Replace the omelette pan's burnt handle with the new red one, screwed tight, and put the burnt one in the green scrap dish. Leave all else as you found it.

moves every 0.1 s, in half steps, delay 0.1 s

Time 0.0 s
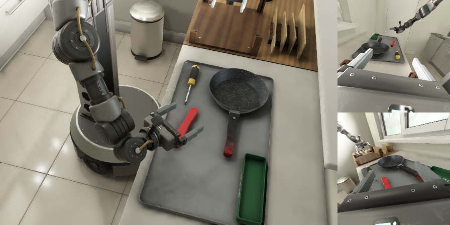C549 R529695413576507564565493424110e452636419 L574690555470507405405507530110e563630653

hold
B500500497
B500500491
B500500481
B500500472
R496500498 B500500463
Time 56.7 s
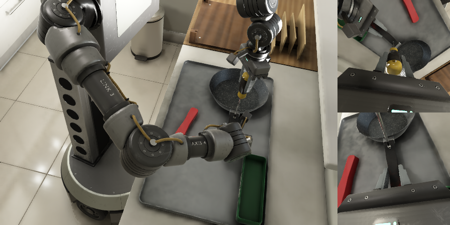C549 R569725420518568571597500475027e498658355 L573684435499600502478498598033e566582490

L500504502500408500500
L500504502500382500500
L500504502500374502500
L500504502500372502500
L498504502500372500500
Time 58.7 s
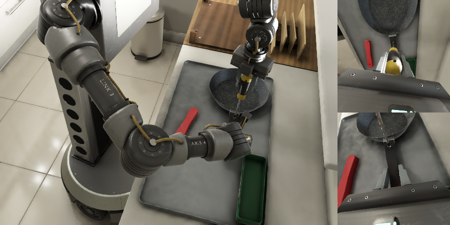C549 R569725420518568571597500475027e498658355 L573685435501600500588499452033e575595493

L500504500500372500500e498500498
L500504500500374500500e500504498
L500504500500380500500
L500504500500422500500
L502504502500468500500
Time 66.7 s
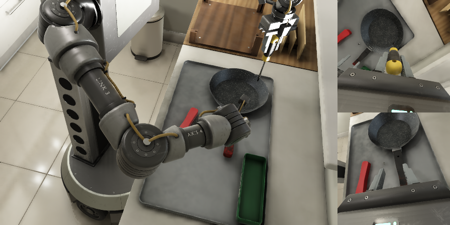C549 R566713421517571569597500476050e496653351 L598676473501600501594499535033e584585529

R513498479
hold
R502500498
hold
hold
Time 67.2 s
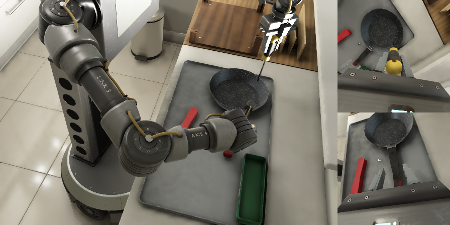C549 R568713417517571569597500476050e498651351 L598676473501600501594499535033e584585529

hold
R500508502
R500520502
R501534504
R503544506
R501544506
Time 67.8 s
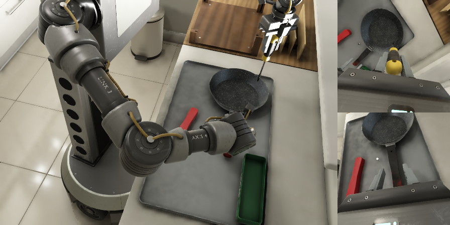C549 R569717417517571569597500476050e498652352 L598676473501600501594499535033e584585529

R501538506
R500522502
R500512502
hold
hold
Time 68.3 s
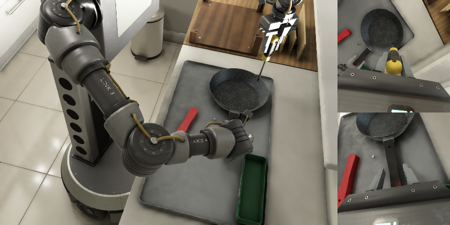C549 R569724418517571569597500476050e499657354 L598676473501600501594499535033e584585529

hold
R500500500500500500460
R500500500500500500460
R500500500500500500460
R500498500500500500469
hold
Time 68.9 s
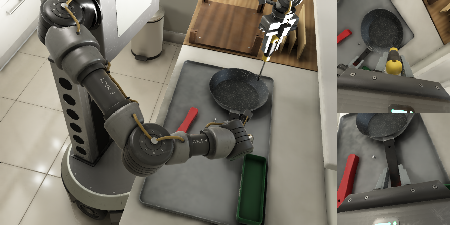C549 R569725418517571569597500476027e499657354 L598676473501600501594499535033e584585529

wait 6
R500498502
hold
hold
R498498498
R497498492
R495498479
R492498467
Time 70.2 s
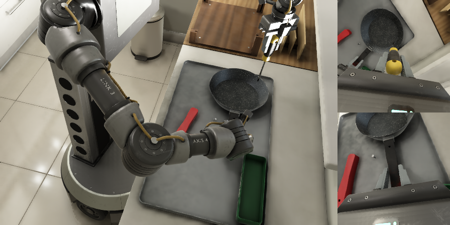C549 R569724418517571568597500476027e499656354 L598676473501600501594499535033e584585529

R488498452
R487496446
R487486446
R488474450
R496464451
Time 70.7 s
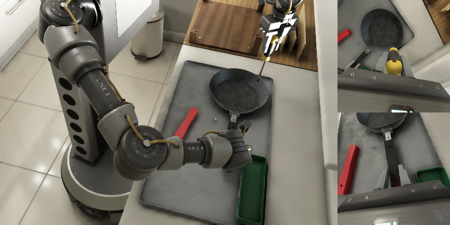C549 R566723407517571568597500476027e495654350 L598676473501600501594499535033e584585529

R506462450
R522470438
R532484425
R539494418
R541500416e559462540
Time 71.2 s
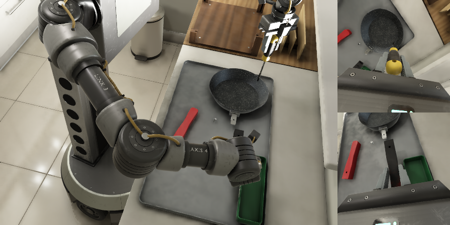C549 R569716392517570569597500476027e496646349 L598676473501600501594499535033e584585529

R541500416498502500500e563464546
R538500420e562476552
R528500439e547494546
R517498460
R509500479
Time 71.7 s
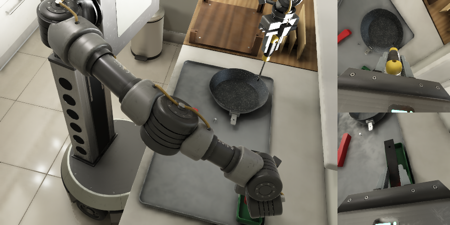C549 R578716372518571568597500475027e511639360 L598676473501600501594499535033e584585529

R503500490
Re497498496
hold
R500500502
hold
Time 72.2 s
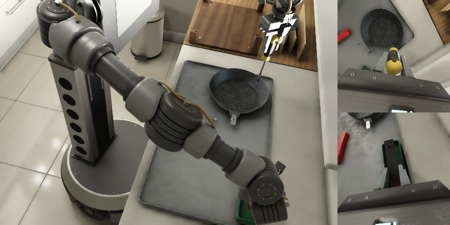C549 R579716369518571568597500475027e513640362 L598676473501600501594499535033e584585529

hold
hold
R500508500
R498518502
R498532502
R500540502500498500500
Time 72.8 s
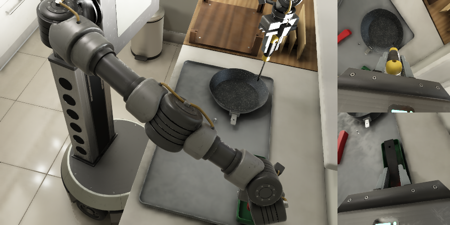C549 R579718369518571568597500475027e513641362 L598676473501600501594499535033e585585529

R500540502
R500534502
R500522500
R500512498
hold
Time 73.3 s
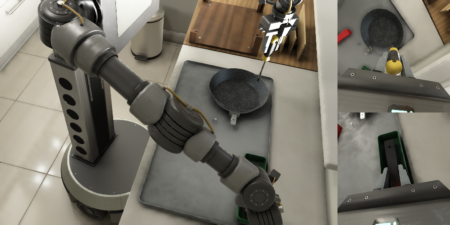C549 R579727369517571568597500476027e515649367 L598676473501600501594499535033e584585529

R498500500500500500510
R498500502500500500508
hold
hold
hold
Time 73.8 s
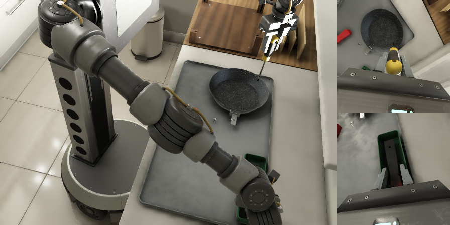C549 R579727369517571568597500476035e515650367 L598676473501600501594499535033e584585529

hold
R500490498
R498480498
R492468501498502500500e481454459
R485462510496502501500e465438441
R470462528494504501500e445442426
R458470547492504503518e431454427
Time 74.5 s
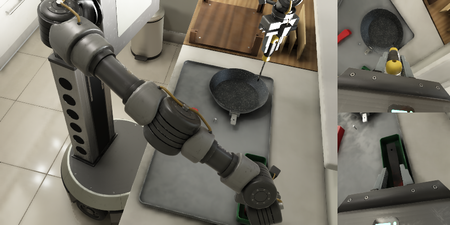C549 R578722370518572567597500475035e511642360 L598676473501600501594499535033e584585529

R445478568487506504500
R437488583483508504500
R434494592483508504500
R432498594483508506500
R431500596485508506500
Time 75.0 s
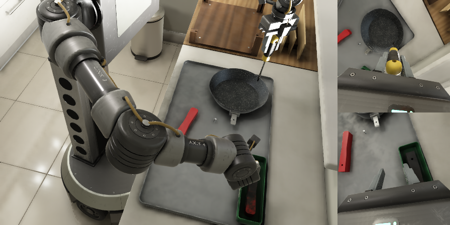C549 R565717387519580557595499469053e493635344 L598676473501600501594499535033e584585529

R431498596485508506500
R432498594485508508500
R432498594483508508500
R432498592483508506500
R432498590485508506500
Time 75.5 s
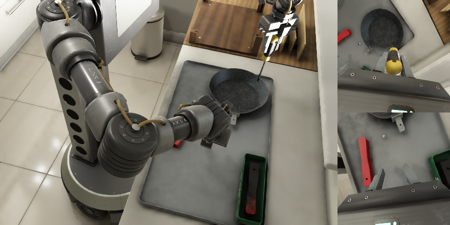C549 R548717411518588543592500461053e491635343 L598676473501600502594499535033e584585529

R439498581487508506500e559492542
R449498570489506507500
R463498550491504505500
R476500531494504503500
R488500517
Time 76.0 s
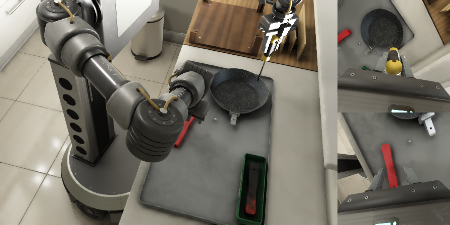C549 R534716430516593532590499456053e504634352 L598676473501600501594499535033e584585529

R493500507500500502500
hold
hold
hold
R500510502
R498522504
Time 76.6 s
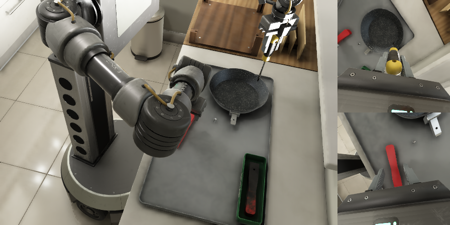C549 R532716432515594530589500455053e506634354 L598676473501600501594499535033e584585529

R495538505
R496550503
R498552504
R500544502
R500528502
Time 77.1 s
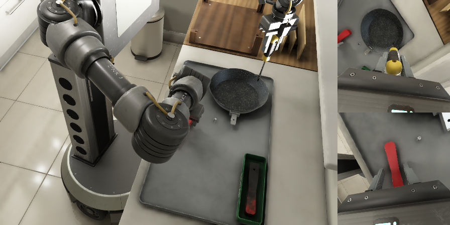C549 R532726433515594530589500455053e506642355 L598676473501600501594499535033e584585529

R500514500
hold
hold
R500500500500500500460
R500500500500500500460
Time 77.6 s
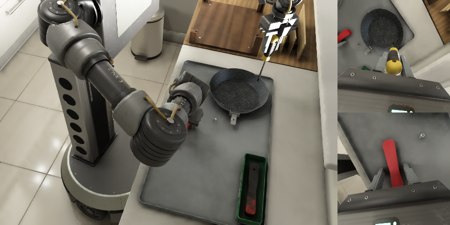C549 R532730433515594530589500455053e505646355 L598676473501600501594499535033e584585529

R500500500500500500460
R498500500500500500467
hold
hold
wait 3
R500490500
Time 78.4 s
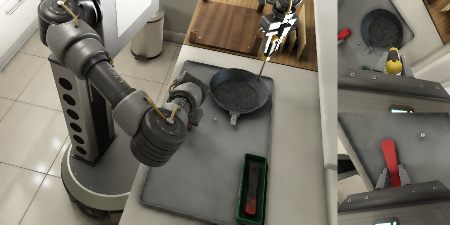C549 R532730433515594530589500455027e505646355 L598676473501600501594499535033e584585529

R502478500500502500500
R506468497500510500500
R511466493500522500500
R518468486500536500500
R523474481500550500500e508472501
